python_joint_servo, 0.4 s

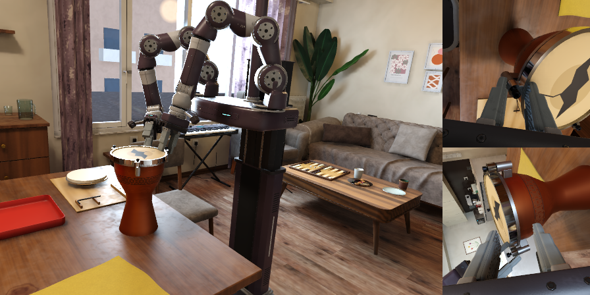R joints 28 31 63 99 -75 -70 -105, 374 -127 283, 57 73 -38, -22 -31 -92, 46. L joints -41 15 49 102 -95 12 44, 362 -8 279, 33 -1 -94, 94 0 33, 27. Torso joints 878. Base. Camera 945 935 575, -65 -72 -24, -75 65 8
right.servo_j([0.492, 0.544, 1.101, 1.724, -1.313, -1.230, -1.824])
right.gripper.move(0.046)
left.servo_j([-0.707, 0.256, 0.856, 1.781, -1.666, 0.215, 0.775])
left.gripper.move(0.027)
torso.move(0.878)
base.move(0.000, 0.000, 0.000)

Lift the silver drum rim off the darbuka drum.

right.servo_j([0.492, 0.543, 1.101, 1.726, -1.313, -1.230, -1.825])
left.servo_j([-0.707, 0.264, 0.794, 1.830, -1.632, 0.213, 0.739])
left.gripper.move(0.000)
